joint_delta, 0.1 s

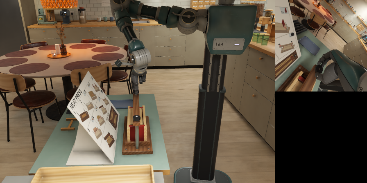R joints 28 106 -68 133 84 -87 -164, 145 -413 172, 0 0 -100, -96 -29 0, 23, tips 15 23 124, 24 61 125, 6 62 126, -10 43 56, -22 42 51. Torso joints 807. Base. Camera 1227 -212 622, -91 -16 -38, -17 99 -2

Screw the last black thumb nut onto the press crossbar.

R498496497495499504503485t501516496i499493498m500492496r500499500l500500500 B500500500
